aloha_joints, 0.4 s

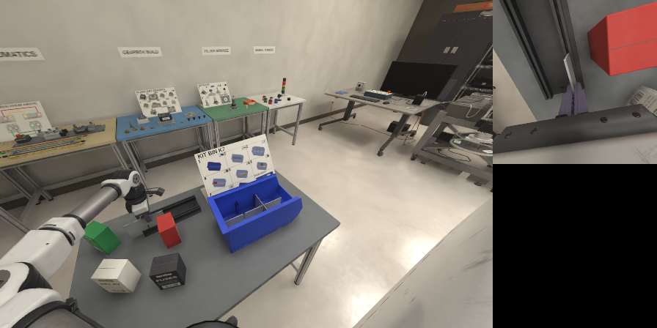R joints -51 92 100 79 87 81 58, 824 125 83, 0 0 -100, -100 -7 0, 2. Torso joints 678. Base. Head -28 36. Camera 247 -41 685, 71 -38 -59, -47 -88 0
[-0.892, 1.597, 1.740, 1.379, 1.510, 1.411, 1.021, 0.02, 0.678, 0.000, 0.000, 0.000, -0.489, 0.629]

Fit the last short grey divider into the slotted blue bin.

[-0.900, 1.677, 1.679, 1.390, 1.444, 1.487, 1.021, 0.00, 0.678, 0.000, 0.000, 0.000, -0.489, 0.630]
